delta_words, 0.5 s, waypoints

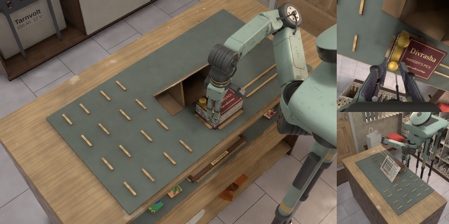R 153 1093 836, 0 100 0, 46 0 89, 33. Base. Camera 1198, -1 80 60, 100 1 0

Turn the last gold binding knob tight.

R right 0 ccw 44 close 21 B500500500
